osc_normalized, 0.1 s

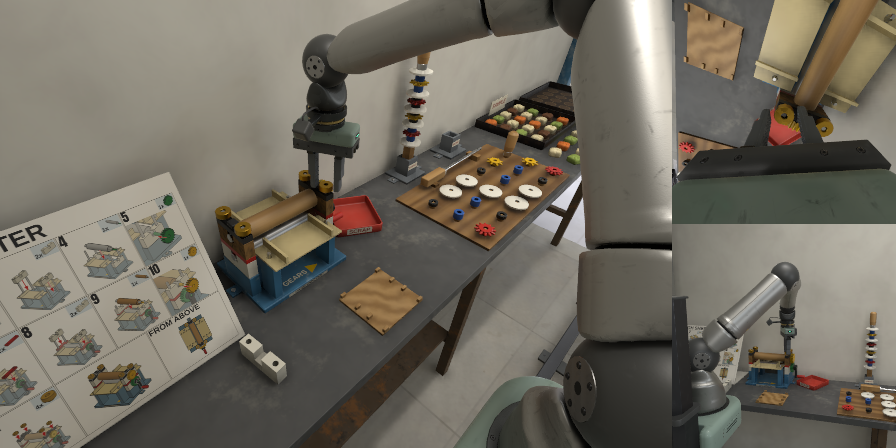R 567 -145 177, 0 0 -100, 89 45 0, 36. Base. Camera 111 284 569, 55 -56 -62, -70 -72 2

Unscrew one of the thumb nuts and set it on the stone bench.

[-0.001, -0.004, 0.001, 0.000, 0.000, 0.000, 0.35, 0.000, 0.000, 0.000]
